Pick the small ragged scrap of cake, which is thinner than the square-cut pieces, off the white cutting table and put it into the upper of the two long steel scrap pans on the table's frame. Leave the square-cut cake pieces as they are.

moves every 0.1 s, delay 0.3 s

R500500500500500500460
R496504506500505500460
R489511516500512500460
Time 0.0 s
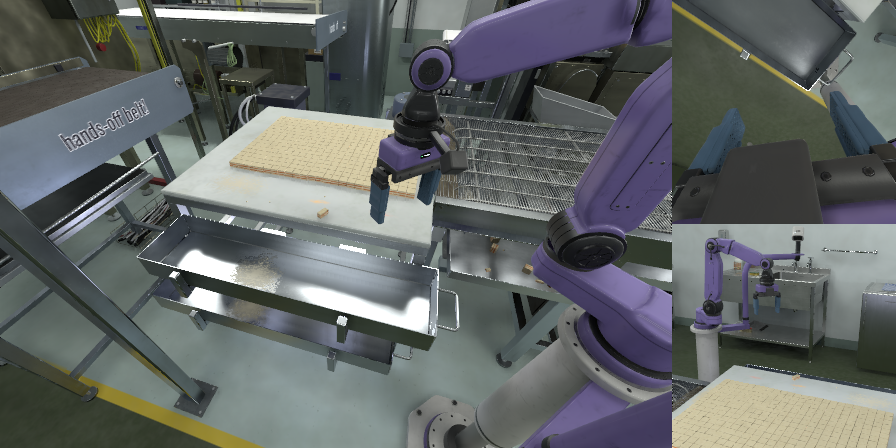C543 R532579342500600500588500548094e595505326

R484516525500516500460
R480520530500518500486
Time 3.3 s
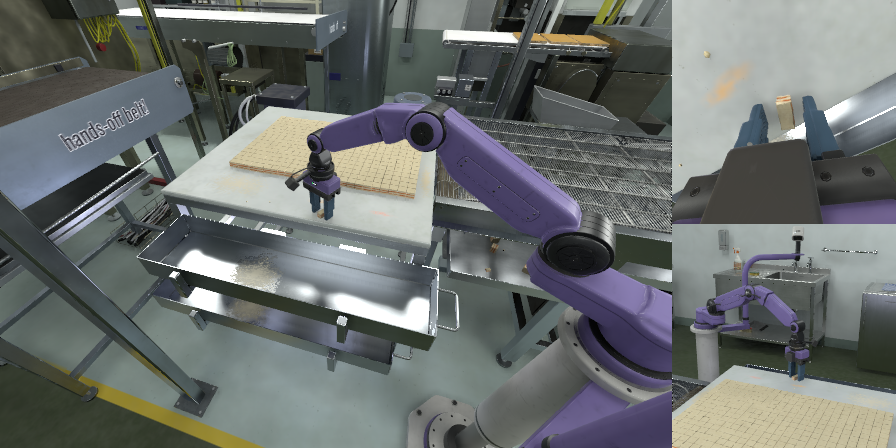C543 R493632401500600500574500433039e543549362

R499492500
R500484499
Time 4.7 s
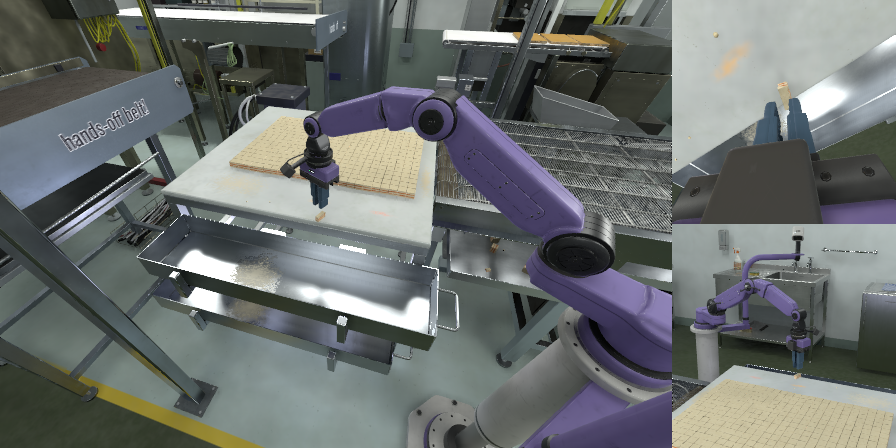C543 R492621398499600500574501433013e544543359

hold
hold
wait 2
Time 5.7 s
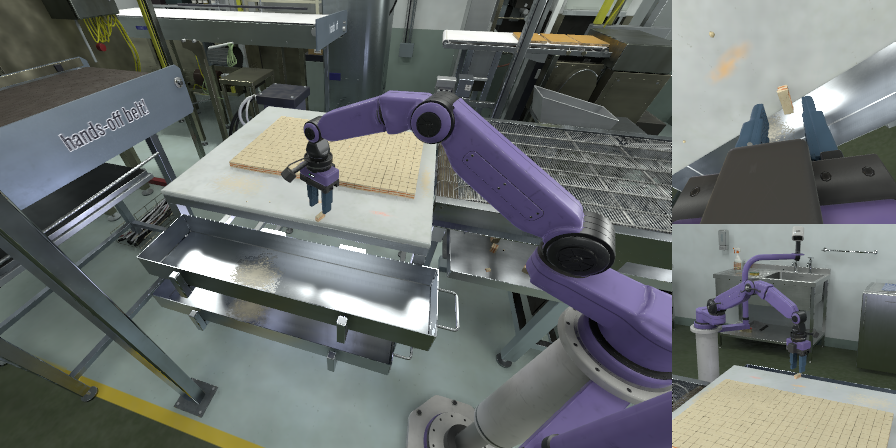C543 R492627397500600500577500436039e542547360

hold
hold
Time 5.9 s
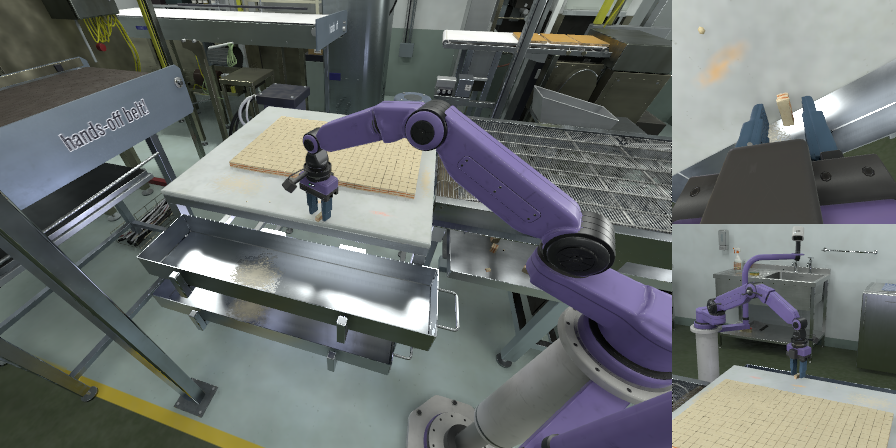C543 R492631397500600500580500440039e542549361

R501500500500500500471
hold
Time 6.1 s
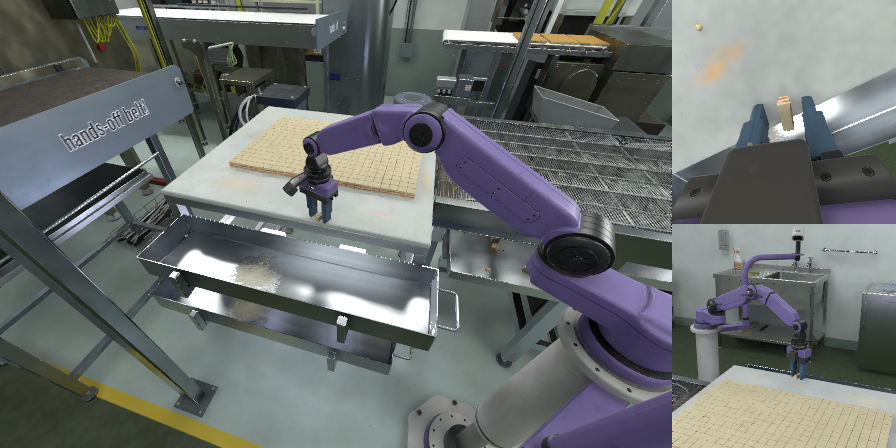C543 R491632397500600500581500441039e542549361

R500500500
hold
hold
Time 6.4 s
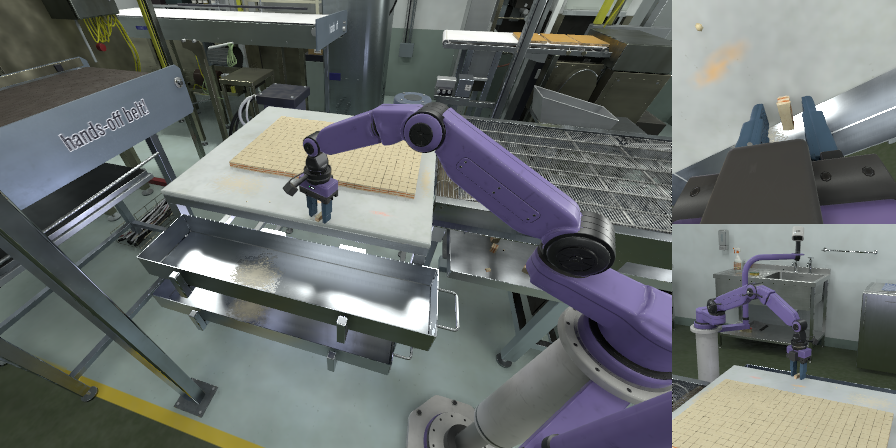C543 R492632397500600500581500441038e542549361

hold
R500496500
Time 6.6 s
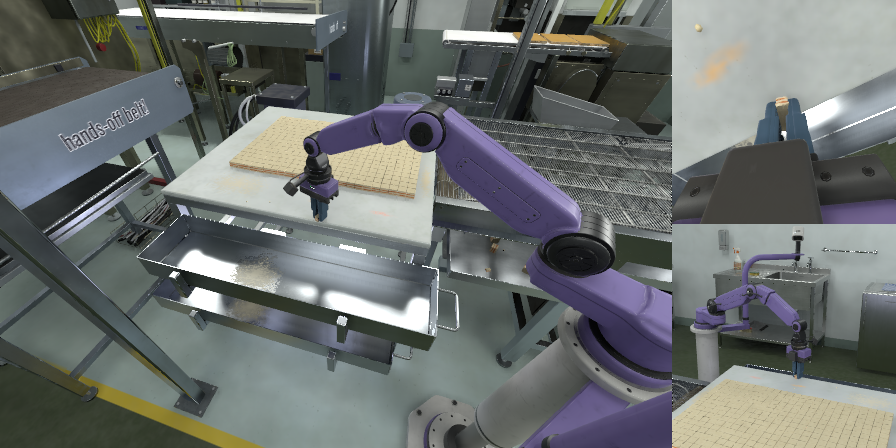C543 R492632397500600500581500441009e542549361

R500489500
R500482500
R500476500
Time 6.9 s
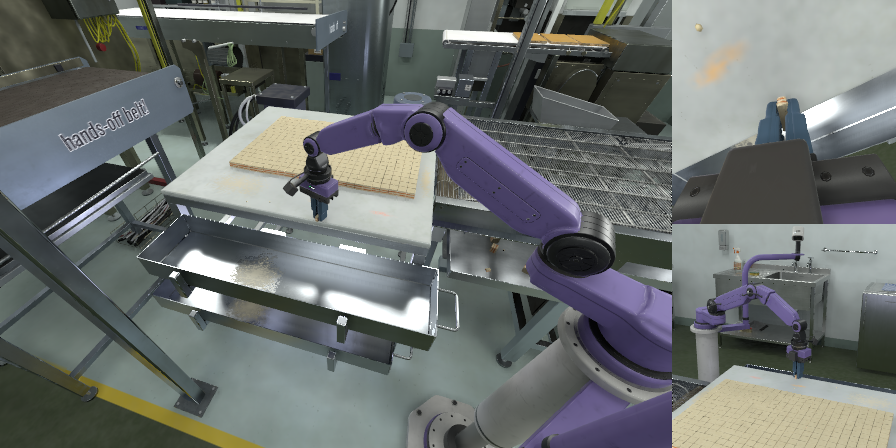C543 R492632397500600500581500441009e542548360

R500480500
R500490500
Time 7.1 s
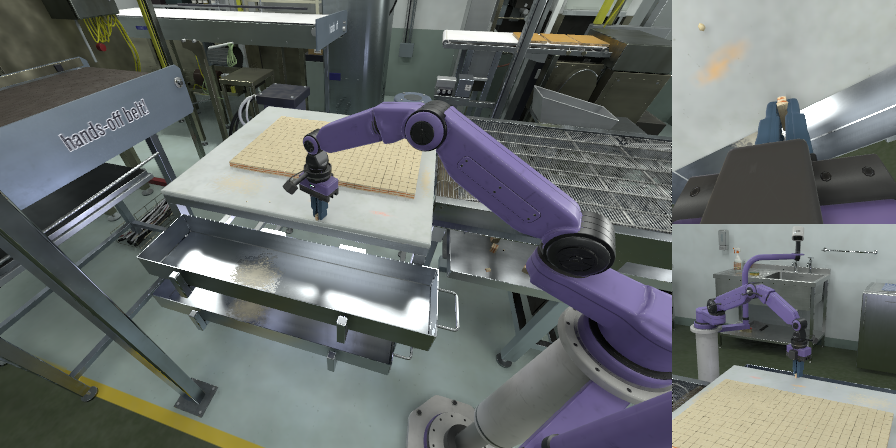C543 R492629397500600500581500441009e543547360

hold
hold
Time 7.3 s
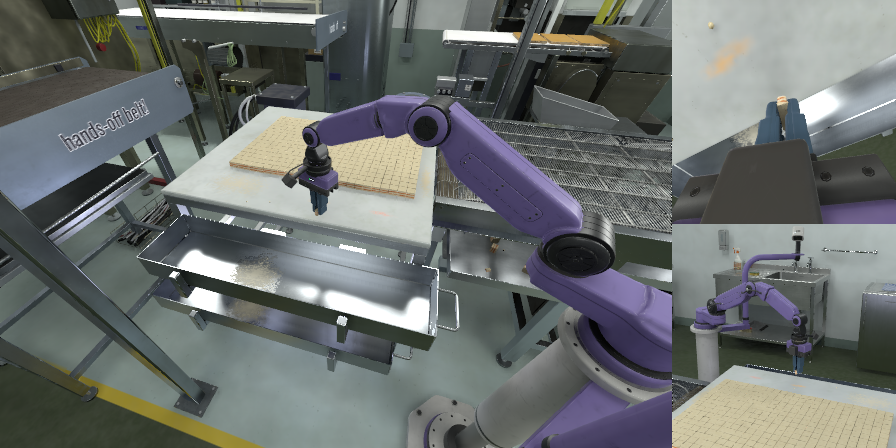C543 R492623397500600500581500441009e543544359

hold
R495502485
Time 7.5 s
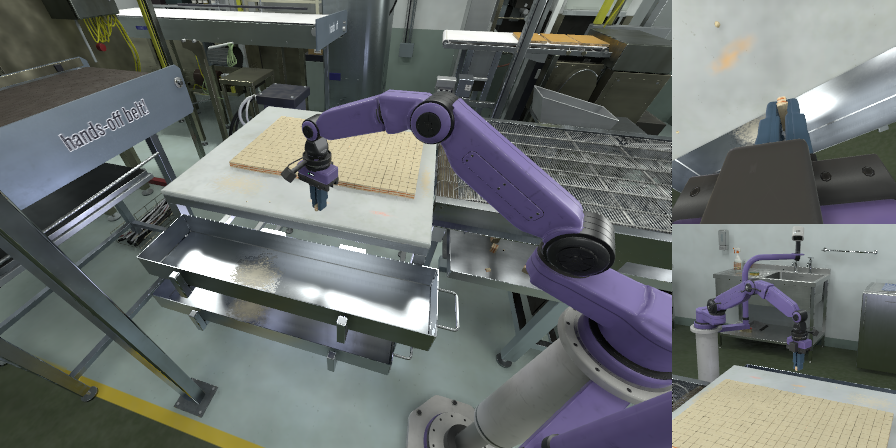C543 R492622397500600500581500441009e543544359

R491505469
R488513459
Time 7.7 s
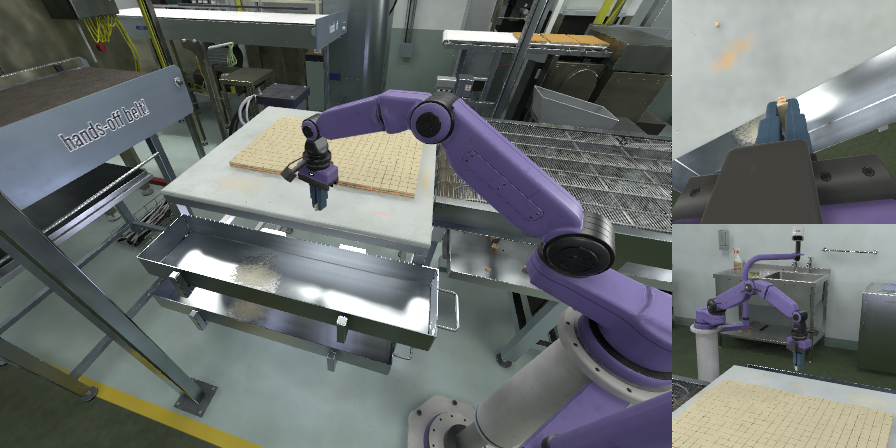C543 R492622397500600500581500441009e543544359

R488523459
R489532463
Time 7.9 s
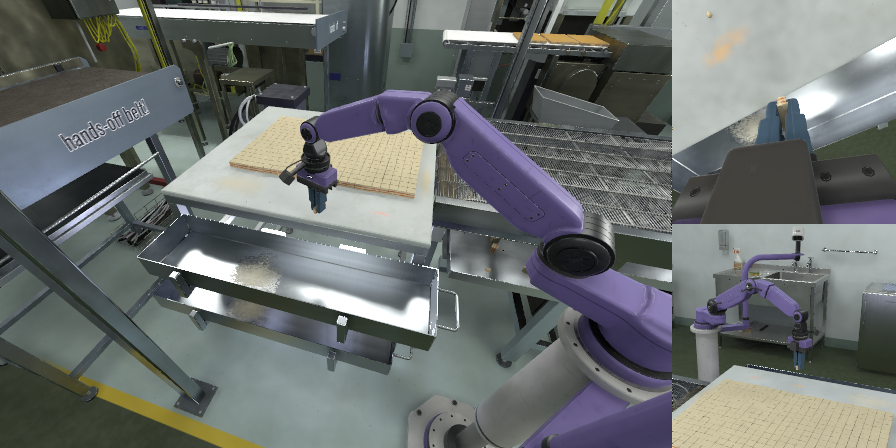C543 R489623390500600500581500441009e542542356

R491540470
R493545478
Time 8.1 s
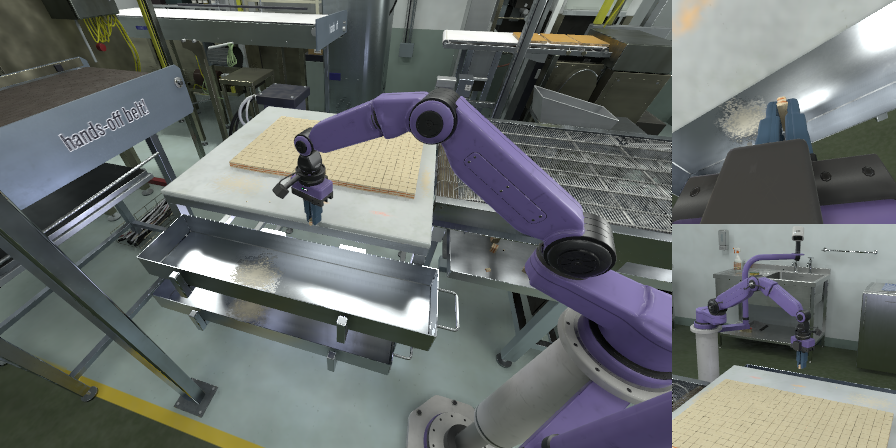C543 R487628381500600500581500441009e540541351

R495548484
R497550491
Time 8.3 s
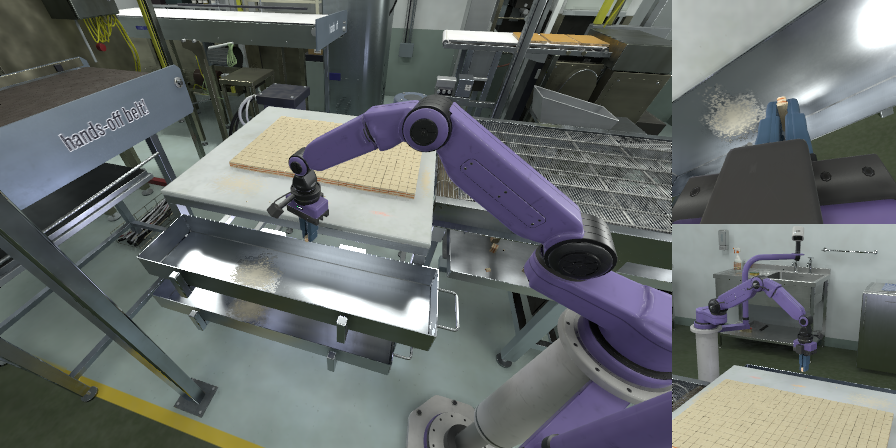C543 R485637375500600500581500441009e536544348

R498550494
R500545497
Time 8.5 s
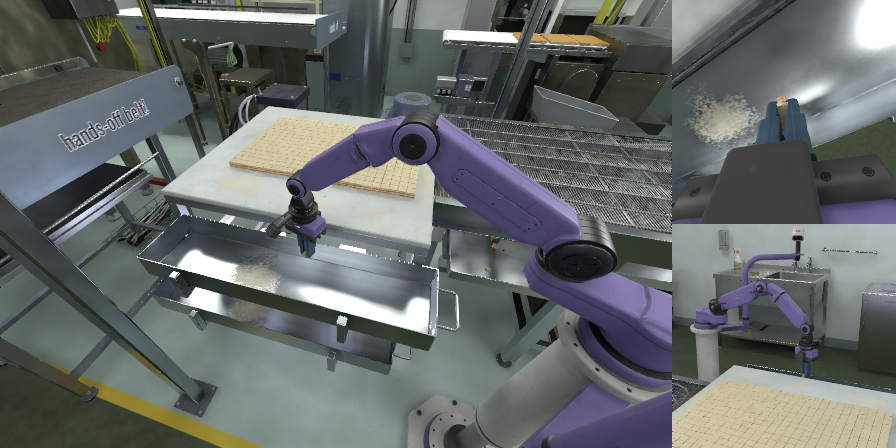C543 R484648371501600500581500441009e532550347

R500537499
R500527500
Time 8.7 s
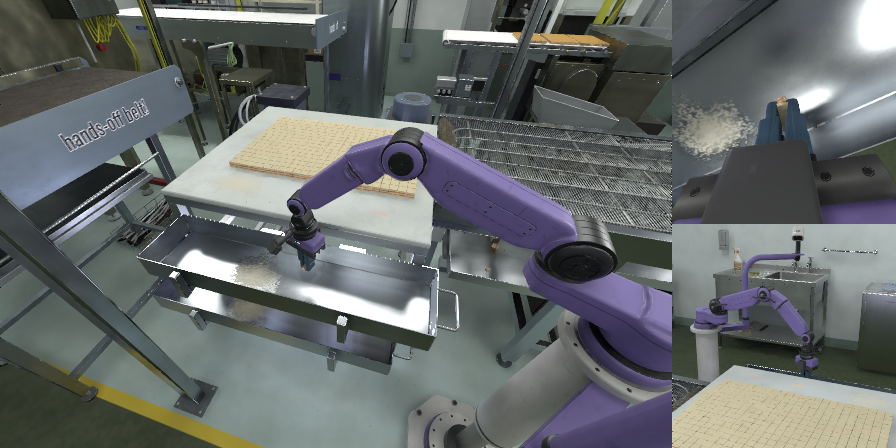C543 R483662369501600500581499441009e529558348

R500518500
R500509501
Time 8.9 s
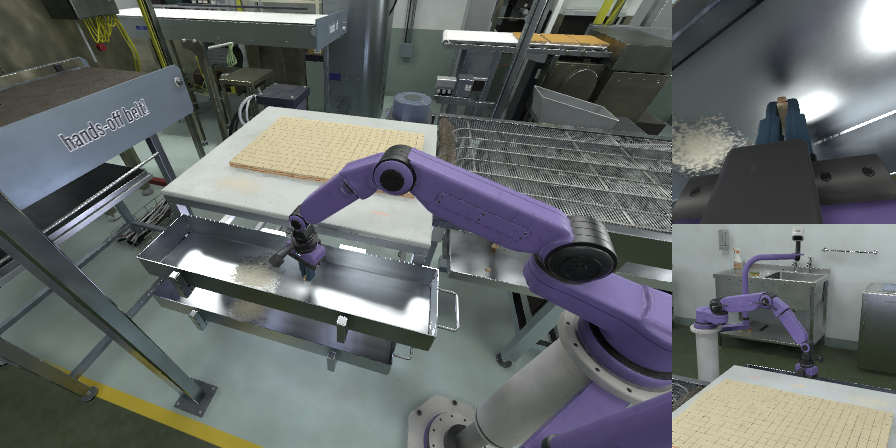C543 R483668369501600500581500441009e528565348

hold
hold
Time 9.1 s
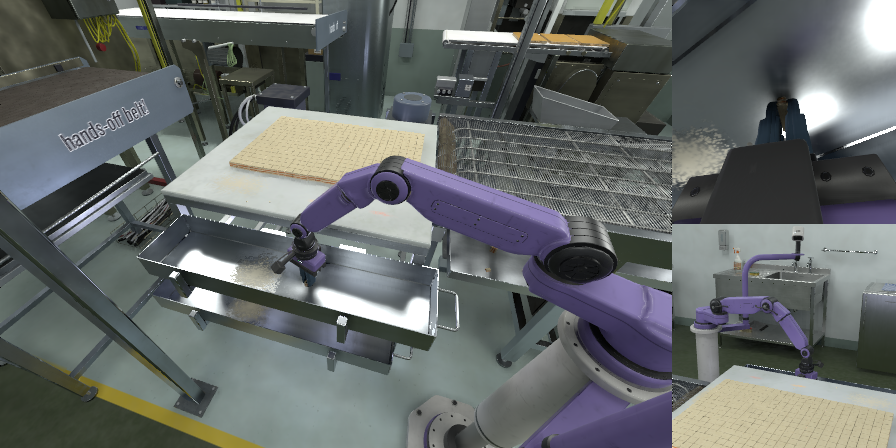C543 R483672369500600500581500441009e527568348

R500500500500500500529
hold
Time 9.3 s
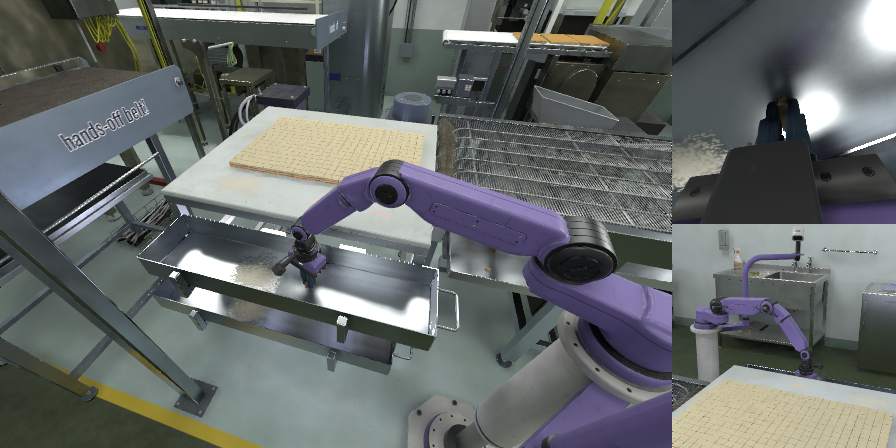C543 R483673369500600500581500441009e527569348

hold
hold
R500498500
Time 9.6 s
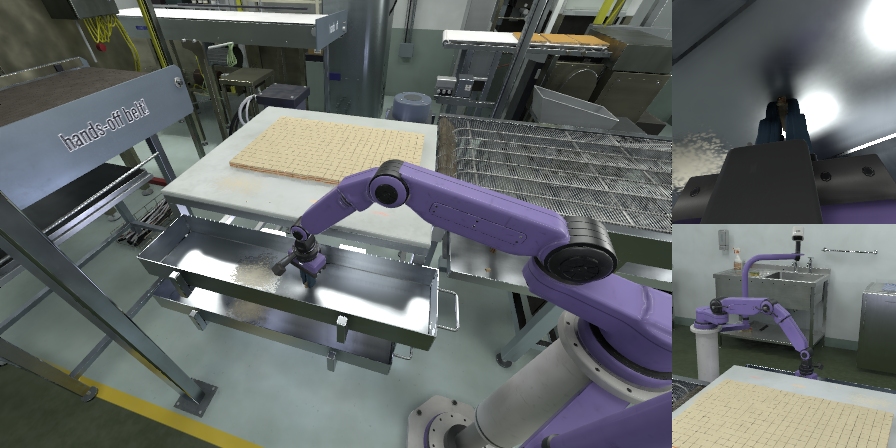C543 R483673369500600500581500441012e527569348

R500487500
R500475500e507480501
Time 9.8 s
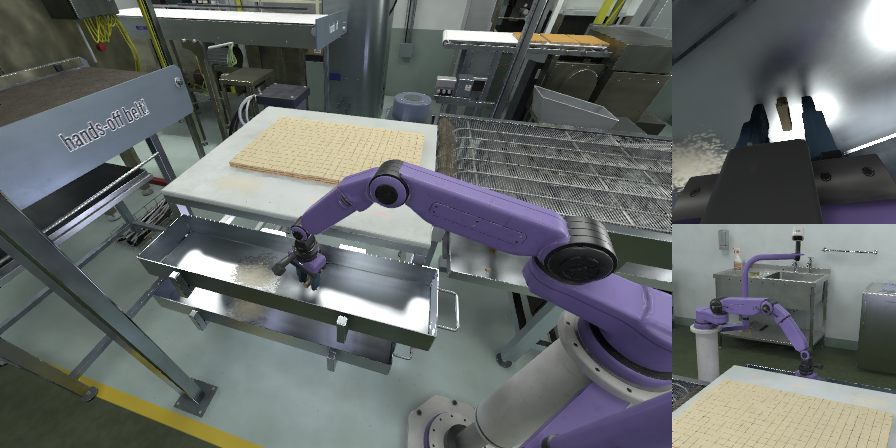C543 R483673369500600500581500441038e527569348

R500461500
R500450500
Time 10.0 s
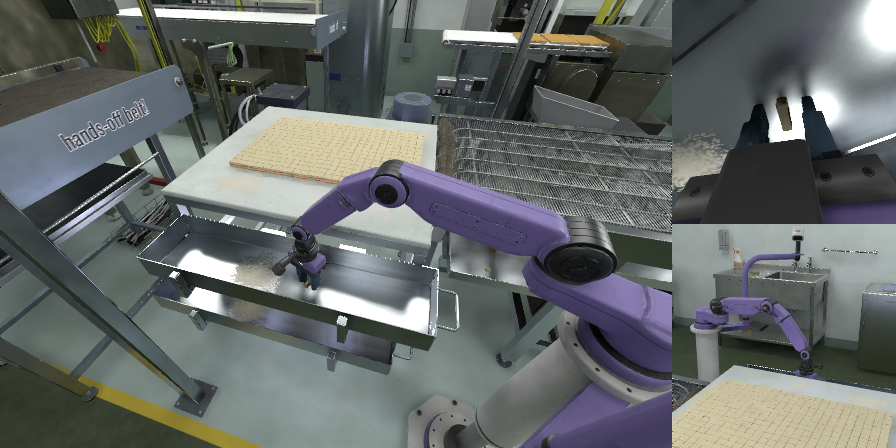C543 R483672369500600500581500441038e528567348

R500445499
R501446500
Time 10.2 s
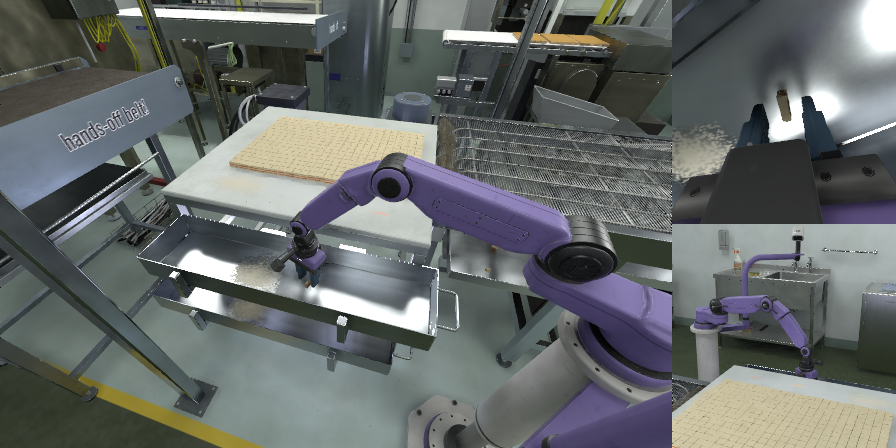C543 R483665369500600500581500441038e530560348

R500450500
R500457500
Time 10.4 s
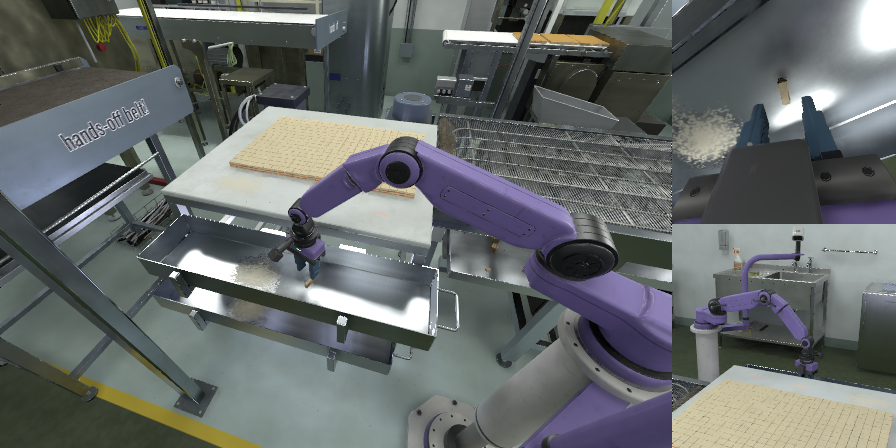C543 R483653369500600500581500441038e532551347

R500475500
hold
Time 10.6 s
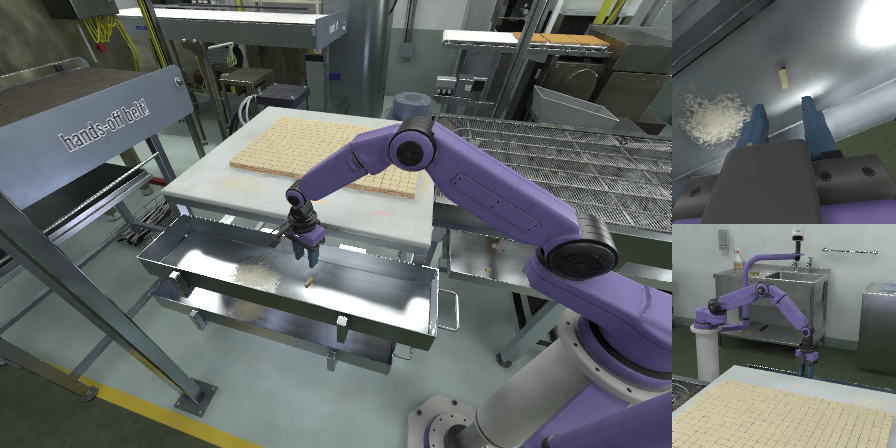C543 R483641369500600500581500441038e535544346

hold
hold
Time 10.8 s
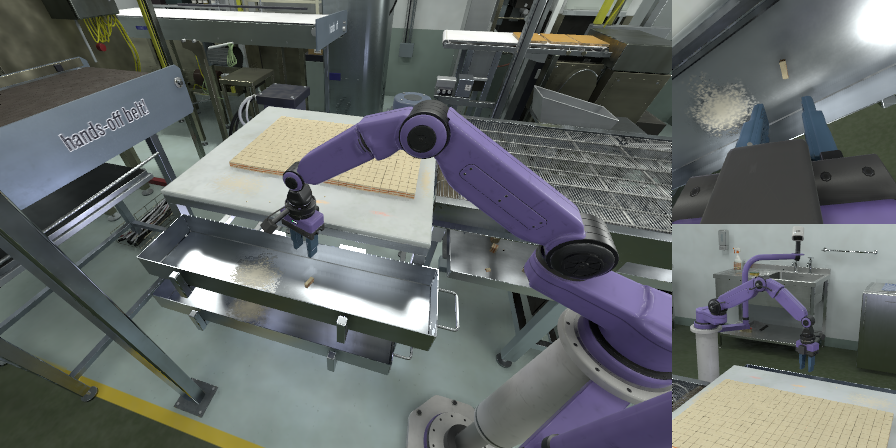C543 R483632369500600500581500441038e537541345

hold
hold
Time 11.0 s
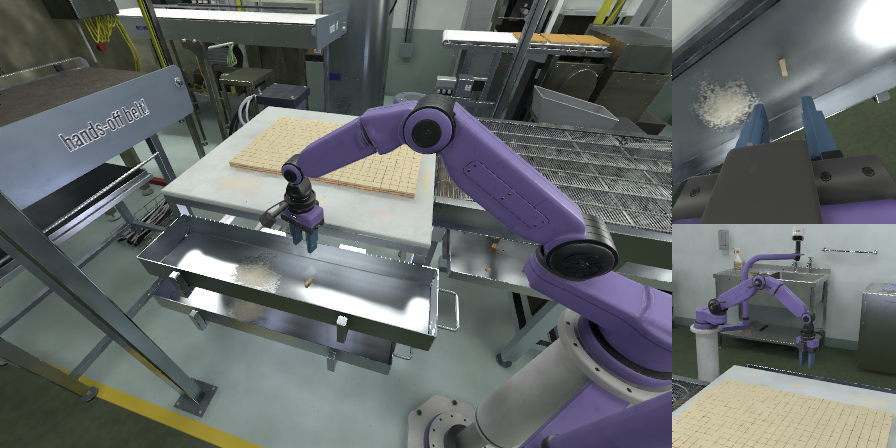C543 R483631369500600500581500441038e537541345

hold
hold
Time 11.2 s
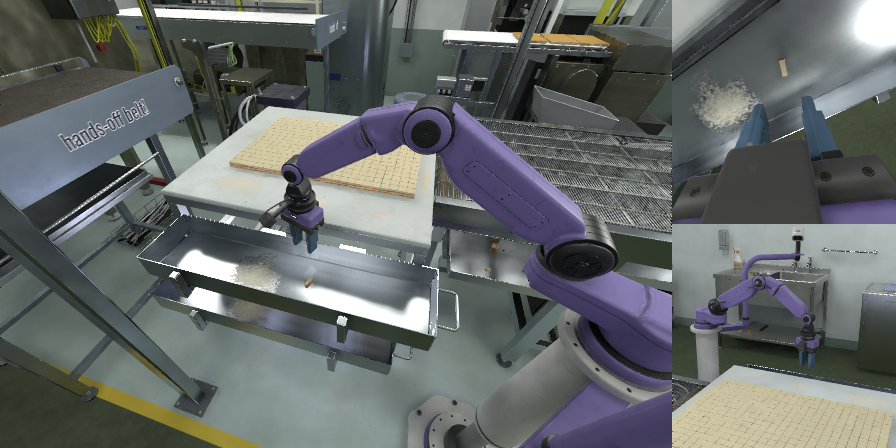C543 R483632369500600500581500441038e537541345

hold
hold
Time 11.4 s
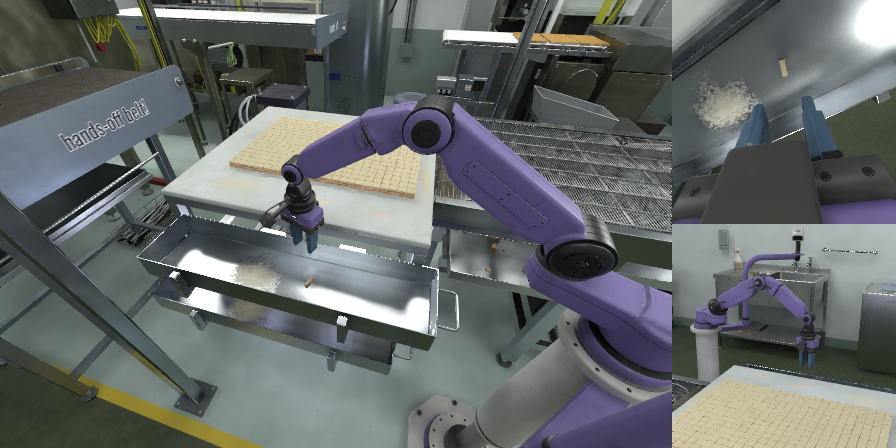C543 R483632369500600500581500441038e537541345

hold
hold
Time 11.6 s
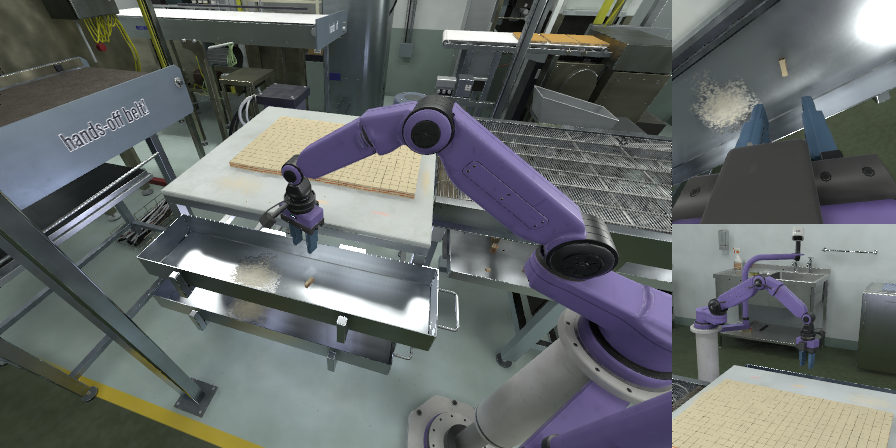C543 R483632369500600500581500441038e537541345

hold
hold
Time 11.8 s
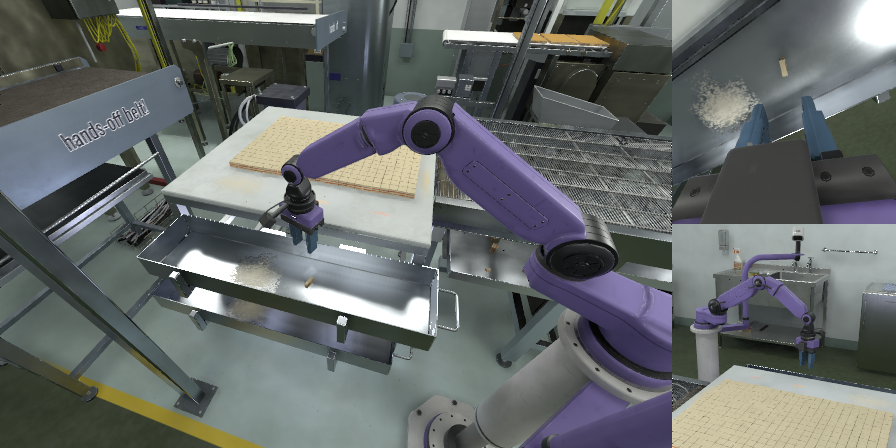C543 R483632369500600500581500441038e537541345

done
